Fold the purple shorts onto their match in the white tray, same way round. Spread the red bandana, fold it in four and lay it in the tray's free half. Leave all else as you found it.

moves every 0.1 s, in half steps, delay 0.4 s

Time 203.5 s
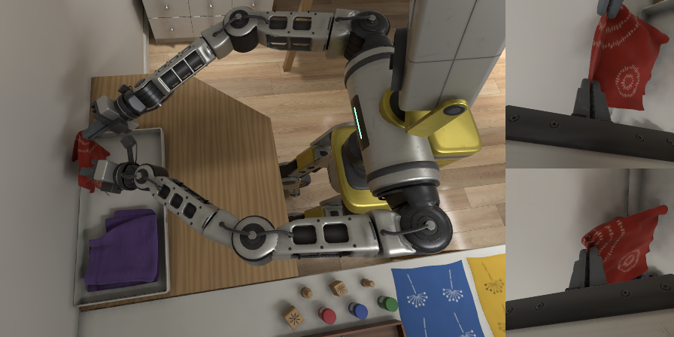C570 R398681331417539460541591505003e503639388 L401681306410539518540591505003e510641259

Re500508507 Le498516489
Re499508506 Le497514492
Re500508504 Le499514491
Re500508504 Le498516494
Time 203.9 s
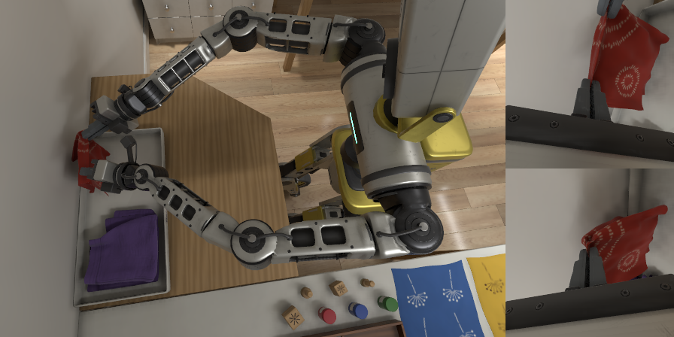C570 R398681331417539460540591505003e502640390 L401681306410539518540591505003e509643257

R498500501e499508503 Le498514497
Re501506502 Le500510496
Re501506502 L500502500e500512496
Le501508497
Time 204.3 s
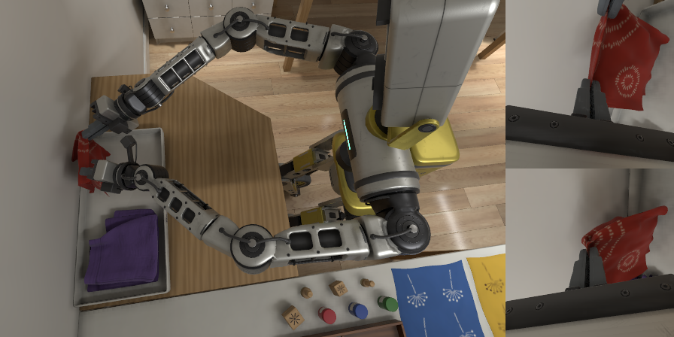C570 R398681331417539460541591505003e502642391 L401681306410539518540591505003e508646255

R500500500
hold
hold
hold
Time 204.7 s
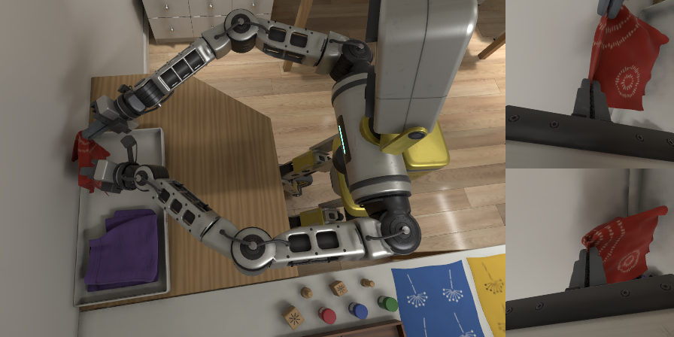C570 R398681331417539460541591505003e502644392 L401681306410539518540591505003e508649254

hold
hold
R490502499499500503500 L492502498499500503500
R483504499499500506500 L482504497
R477508498500500507500 L476508496499500506500
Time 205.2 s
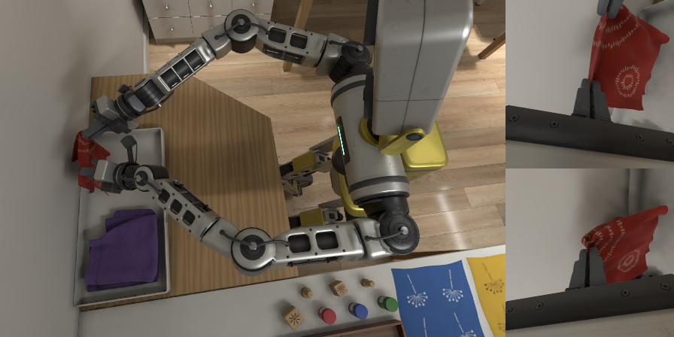C570 R398681331417539460540591505003e502644392 L401681306410539518540591505003e508649254

R477510498499500510500 L476512496498500508500
R486516497 L485518495
R497522502 L497520499
R506524501501502497500 L507524500501498497500
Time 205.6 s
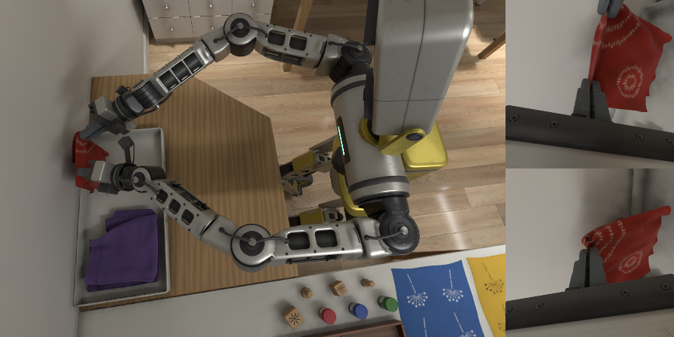C570 R395682331416537459538592505003e502645390 L398682305409537518539592505003e508650256

R511528502500502493500 L513526501501498494500
R515528502502500489500 L517526501501500490500
R519526504503500486500 L520526502501500487500
R524522504502500485500e500472507 L523524502503500486500
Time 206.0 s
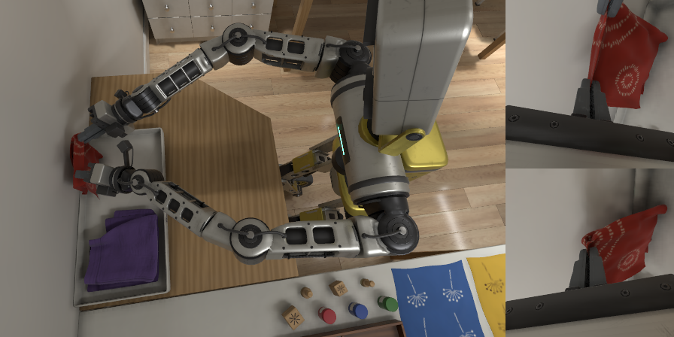C570 R393686331415534459535593505003e501650387 L396686305408535518536593504003e508653259

R525522506502500485500 L524524504502500485500
R527522505503500486500 L525522503502500485500
R527522505503500486500 L527520502500500486500
R525522503500500486500 L527520502501500487500
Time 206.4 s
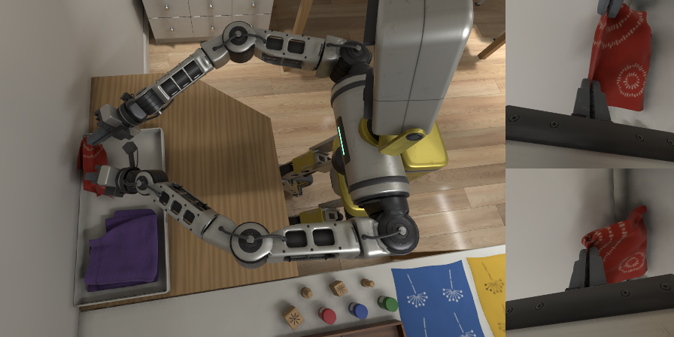C570 R396691331418541460542591506003e501649388 L400691305410541518542590505003e508654257

R525520503500500486500 L524520501503500486500
R527522505502500485500 L523520502502500485500
R524522504502500485500e502488503 L524520504502500485500
R524522504504500483500 L523522502502500485500
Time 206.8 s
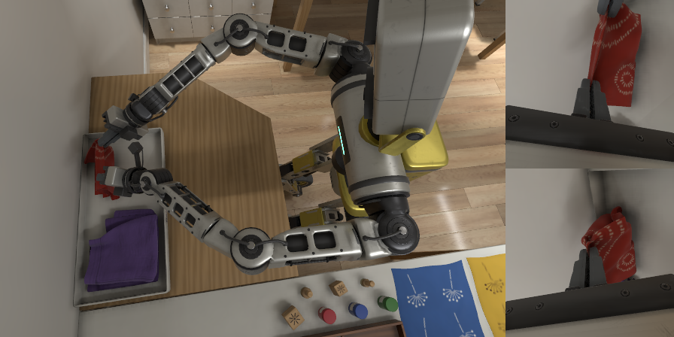C570 R402696332423551461553585507003e502645390 L406696306416551518553584507003e508654254

R523522502504500483500 L524522501501500483500
R523522502504500483500 L523522502503500482500
R524524504501500483500 L523522502503500482500
R522522505501500483500 L523522502501500483500
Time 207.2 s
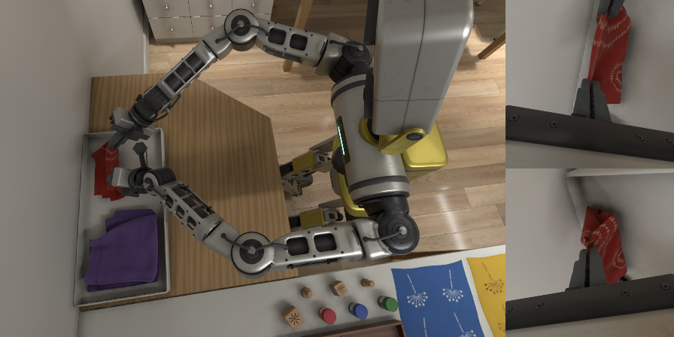C570 R408701333430560461562578508003e502643392 L411701307422560520562578508003e509653252

R521522503503500482500 L523522502501500483500e498498504
R521520503504500483500 L523522502501500483500e499498503
R523522502502500485500 L523520502504500483500e498502501
R522520505501500483500 L523520502504498483500
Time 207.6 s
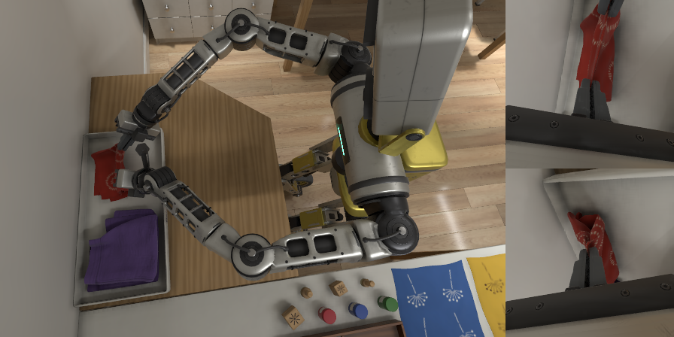C570 R412705333437568462570571509003e503644393 L415705307430568521571570509003e509654251

R521520503503500482500 L523520502501500483500
R521520503504500483500 L521520503501500483500
R521518503502500485500 L520518502501500483500
R521516503502500485500 L523518502503500482500
